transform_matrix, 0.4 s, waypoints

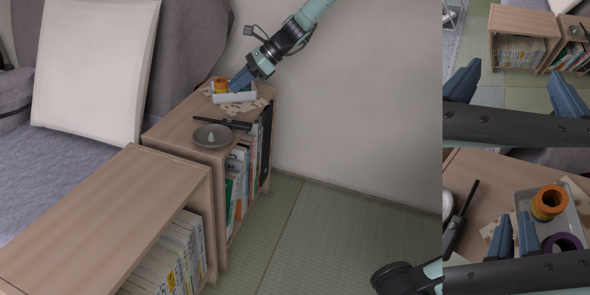R 275 -705 525, 74 -9 -67, -12 -99 0, 13. L 293 76 746, 58 -64 -50, -74 -68 0, 94. Camera 499 134 953, -17 -78 -60, -97 23 -3
right matrix: 0.662 -0.120 0.740 0.275 -0.081 -0.993 -0.088 -0.705 0.745 -0.002 -0.667 0.525; gripper: 0.013
left matrix: 0.341 -0.737 0.584 0.293 -0.372 -0.676 -0.636 0.076 0.863 -0.001 -0.504 0.746; gripper: 0.094

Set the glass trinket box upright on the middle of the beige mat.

right matrix: 0.662 -0.121 0.740 0.259 -0.081 -0.993 -0.090 -0.692 0.746 -0.001 -0.666 0.606; gripper: 0.048
left matrix: 0.340 -0.737 0.584 0.293 -0.372 -0.676 -0.636 0.076 0.864 -0.001 -0.504 0.746
